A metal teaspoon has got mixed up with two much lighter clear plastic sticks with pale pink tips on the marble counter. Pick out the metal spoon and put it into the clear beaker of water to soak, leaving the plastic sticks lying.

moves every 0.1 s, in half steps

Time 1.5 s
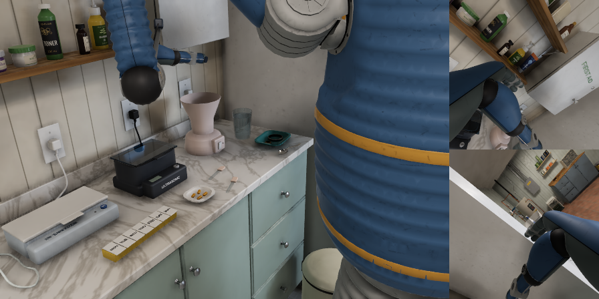C524 R598527578449514585585500552154t526483696i537667699m507668700r478668694e643429515 L462549531551512585585504448154t526517696i537333699m507332700r478331694e453446472

R503498497 L502496499
Li499500500m500503500
Li496500500m500531498r500517502
Li493500499m501570477r500566490
Li491500499m503587440r502594454
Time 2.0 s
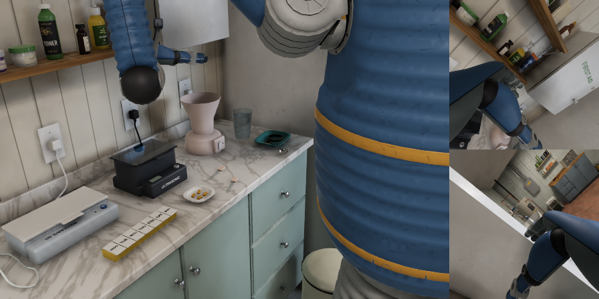C524 R598527578449514585585500552154t526483696i537667699m507668700r478668694e643429515 L462549531551512585585504448141t526517696i533334698m507366696r478355695e453446472

Lm503564432r504581417
Lm503528450r504539425
hold
Lm500502490r500500488
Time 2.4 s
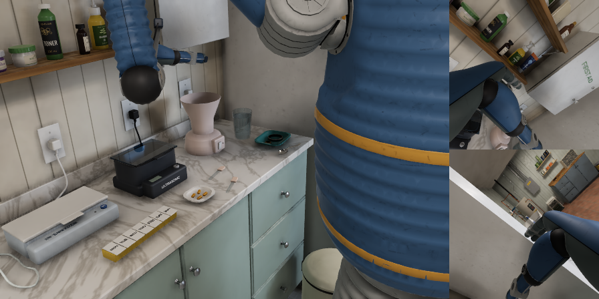C524 R598527578449514585585500552154t526483696i537667699m507668700r478668694e643429515 L462549531551512585585504448110t526518696i527333697m511430626r482436608e453446472

Lm500500493r500500497
hold
hold
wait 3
L503512507499502504500t500494502i500514502
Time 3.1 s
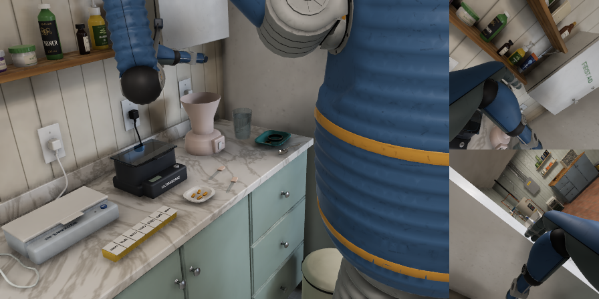C524 R598527578449514585585500552154t526483696i537667699m507668700r478668694e643429515 L462549531551512585585504448110t526518696i527333698m511430620r482436607e453446472

L502530519498506508500t500489502i500519502
L503556538495508513500t500489501i500517501
L506576553492510517500t500488500i500513500
L515592565489510522500t499490499i499513500
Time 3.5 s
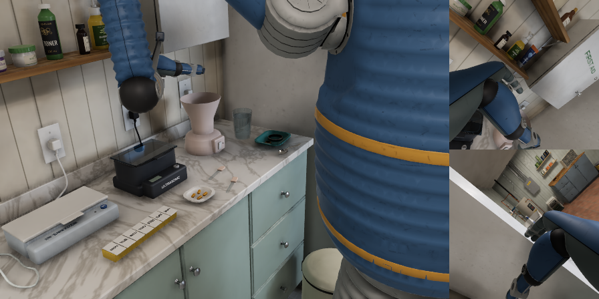C524 R598527578449514585585500552154t526483696i537667699m507668700r478668694e643429515 L463560538554518582582509444084t527503698i527356700m511430620r482436607e450452475

L523600569488510524500t499488500i499514500
L535604570486508525500t500487500i500513500
R505496497 L541602569485506527500t500487500i500512500
L552600566483502527500t500488500i500505500e511560575
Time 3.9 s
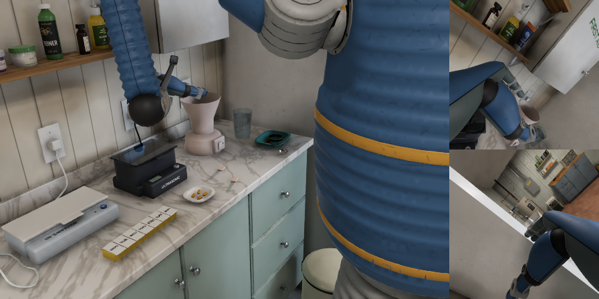C524 R598527578449514585586500552154t526483696i537667699m507668700r478668694e643428515 L468578550556530577577516438060t526487698i526373700m511430620r482436607e447464483

L558598565483500529500t500489500i500505500e522556581
L570596562481498526500t500489500e531554586
L576592559479498526500t501495500i501508500m500500498r500500498e541552586
L587588556479496526500t500499500i500501500m500499500r500499500
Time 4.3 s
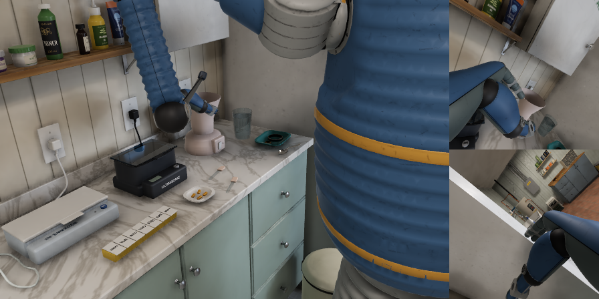C524 R599527578449515585586500552154t526483696i537667699m507668700r478668694e643428515 L478595561550545574575522437047t527477698i527378700m511430619r482436606e450475496

L595584551477494525500t500497500i500504500m500499500
L604580547477494525500t501487499i501511499m500500497r500499497
L609574544476492523500t500497500i500501500m500501500r500501500
L615570542476494523500t500501500i499495500m500501501r500501501e600532598
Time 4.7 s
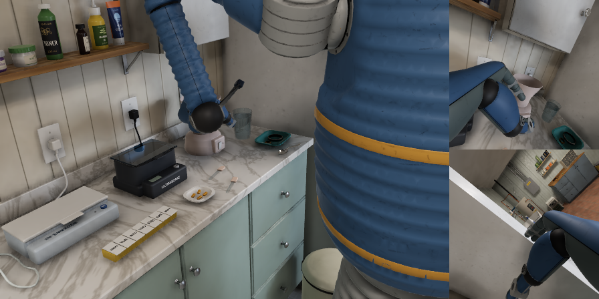C524 R599527578449515585586500552154t526483696i537667699m507668700r478668694e643428515 L494610570539559570574524438038t527470698i527383699m511430618r482435605e460483511

L620564539475492521500m500500503
L625560536472494522500
L628556533470492522500i500499500
L631552529466494521500
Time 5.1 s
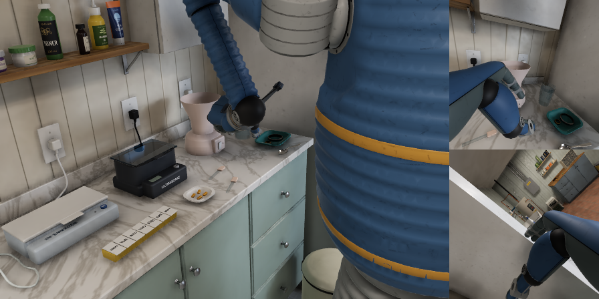C524 R599527578449514585586500552154t526483696i537667699m507668700r478668694e643428515 L513621576527574562575524438046t526474698i526376700m511430620r482436607e479487527

L631550527462494520500
L628544522460496521500
L621538519458498521500
L614534513455500518500
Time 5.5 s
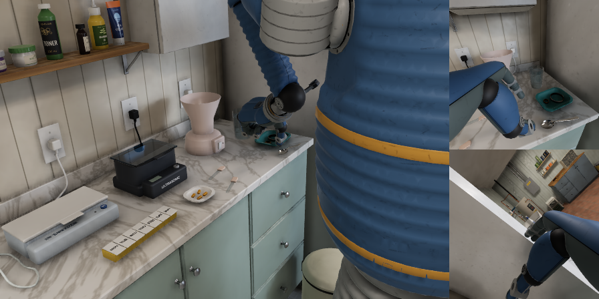C524 R599527578449514585586500552154t526483696i537667699m507668700r478668694e643428515 L533631579516588544575518436046t527474698i526376700m511430620r482436607e502485536

L606528511453500516500
L595524508456502512500
L585518506460504511500
L569514504468506507500
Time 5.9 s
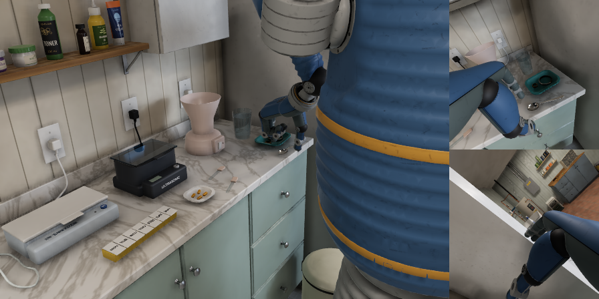C524 R599527578449514585586500552154t526483696i537667699m507668700r478668694e642428515 L549636580509598520574507433046t527474698i526376700m511430620r482436607e521478537

L557510503472506504500
L539508501481504504500
L527506500487504501500
L513502499
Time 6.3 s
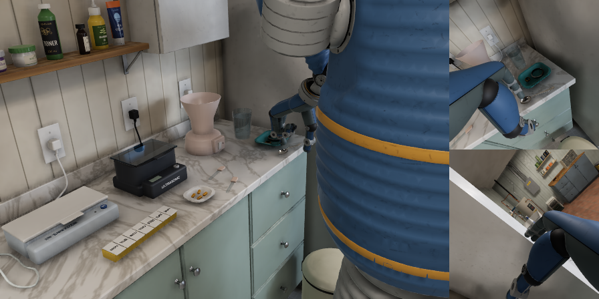C524 R599527578449514585586500552154t526483696i537667699m507668700r478668694e643428515 L555638580507599509572501431046t527474698i526376700m511430620r482436607e528476537

L504500499498502500500
hold
L500496498
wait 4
L499496496
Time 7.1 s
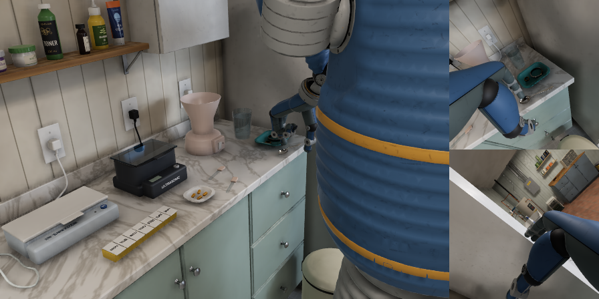C524 R599527578449514585585500552154t526483696i537667699m507668700r478668694e643428515 L556639580507599508572500430046t527474698i526376700m511430620r482436607e528476537

hold
hold
hold
L500504500
L500514500
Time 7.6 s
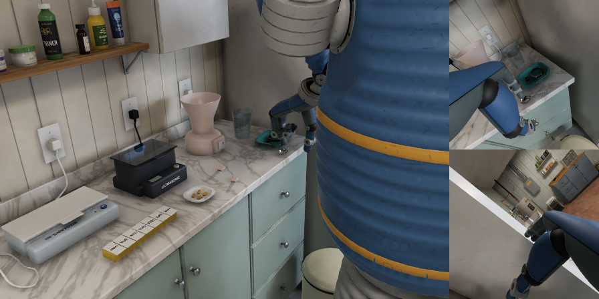C524 R599527578449514585585500552154t526483696i537667699m507668700r478668694e643428515 L556638580507599508572500430046t527474698i526376700m511430620r482436607e528476537

L500526502
L498534501
L498534500500498500500
L500530498
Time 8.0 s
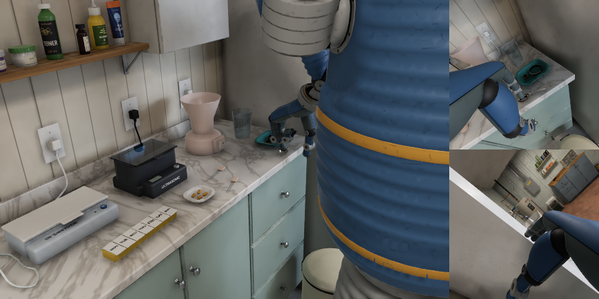C524 R599527578449514585585500552154t526483696i537667699m507668700r478668694e643428515 L555643580507599508572500430046t527474698i526376700m511430620r482436607e528481539

L503520497
L501512496
L496506491
L489506485
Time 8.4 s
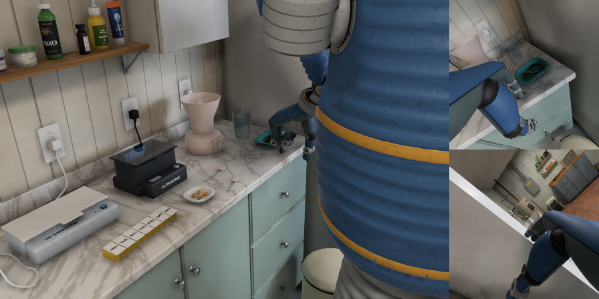C524 R599527578449514585585500552154t526483696i537667699m507668700r478668694e643428515 L555646580507599509572501431046t527474698i526375699m511430620r482436607e529483539

L479506476
L471504466
L466504461496500499500i500502500
L463502456
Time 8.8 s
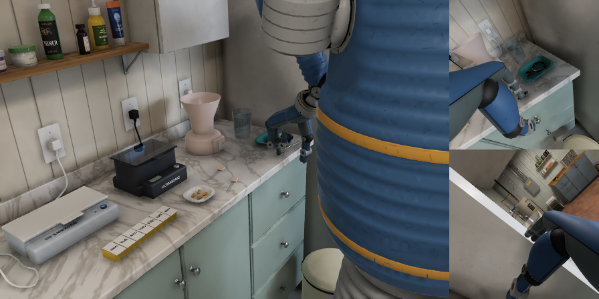C524 R599527578449514585585500552154t526483696i537667699m507668700r478668694e643428515 L551647576507599509572501431046t527474698i527376699m511430620r482436607e527483539

L463502458
L461502456
L461504458
L461504458i499500500
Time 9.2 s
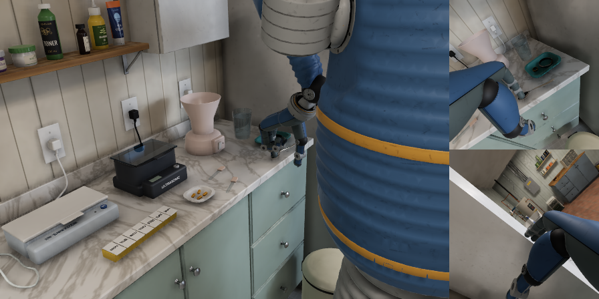C524 R599527578448514585585500552154t526483696i537667699m507668700r478668694e643428515 L546647571507599509572501430046t526475698i527376699m511430620r482436607e522482539

L461504458
L461502456i498499501e460506497
L463502458
L464504461
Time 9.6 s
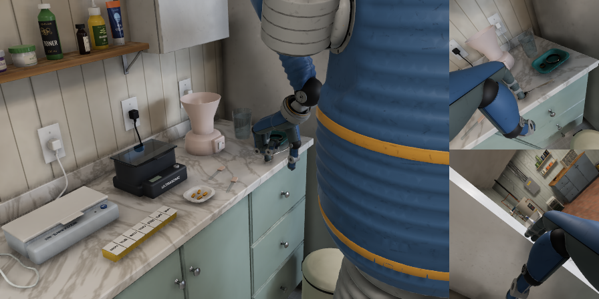C524 R599527578448514585585500552154t526483696i537667699m507668700r478668694e643428515 L540646565507599509572501430046t527475698i526376700m511430620r482436607e517483538

L471504468
L479502475
L488496483
L494486490
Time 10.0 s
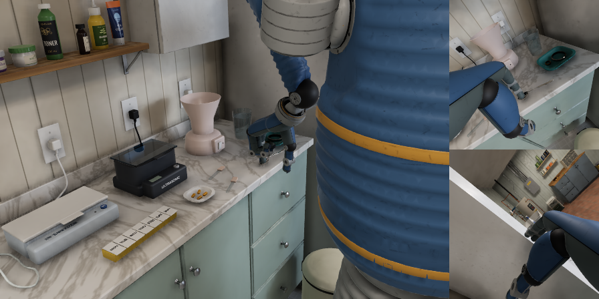C524 R599527578449514585585500552154t526483696i537667699m507668700r478668694e643428515 L535646560507599509572501430046t527475698i526376700m511430620r482436607e514483538

L500474502i500500499
L506466516t500498498i501505492
L512472528t502492491i505512478
L514482538t503488483i504511480
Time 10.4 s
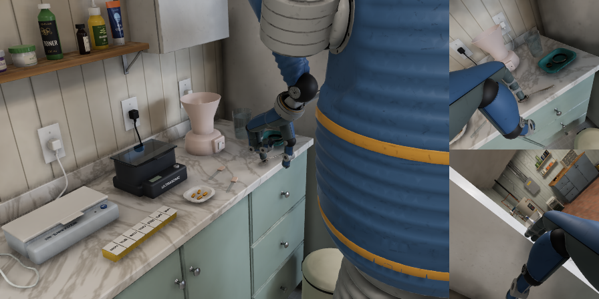C524 R598527578449514585585500552154t526483696i537667699m507668700r478668694e643428515 L535642562507599507572500431039t527471695i528383691m511430620r482436607e514478536

L516492545t502491482i503509487
L516496547t500501495i502510497
L517496549502502500500t500498495i501506500
L516496547t500490496i500505500
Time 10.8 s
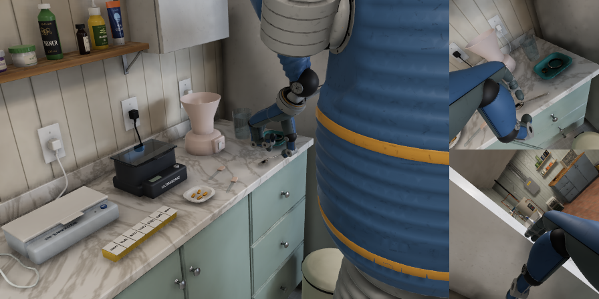C524 R599527578449514585585500552154t526483696i537667699m507668700r478668694e643428515 L538642570507600507572499431026t529465682i531395678m511430620r482436607e516476536

L516496545i500504500
L516496545t500491498
L516496545t500497500i500500499
L514496544t501495498i501503498m500500498r500500498
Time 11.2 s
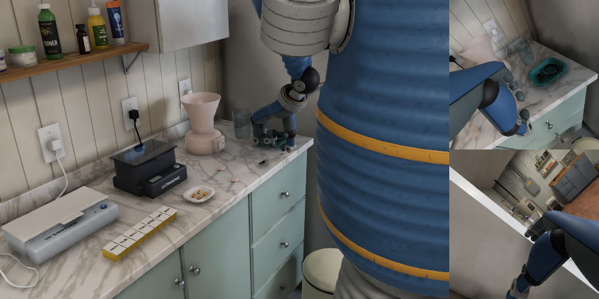C524 R599527578449514585585500552154t526483696i537667699m507668700r478668694e643428515 L540642578507600507572500430012t529453676i531399678m511430620r482436607e519477536

L514496538t501500500i500501500m499500500r500499500
L511496531t500499499i500504500m500500499r500500499
L509498521t501493498i502510497m500500496r500499496
L506498516t500498499i500502499m501500500r500501500
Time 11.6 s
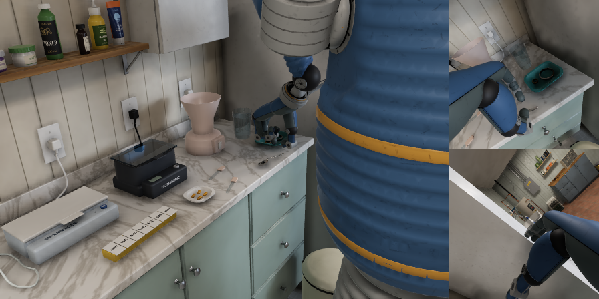C524 R599527578449514585585500552154t526483696i537667699m507668700r478668694e643428515 L542642584507600507572500430008t530450675i532402677m511430618r482435605e521477537

Lt500500501i500497501m500500502r500500502
hold
L500496498
hold
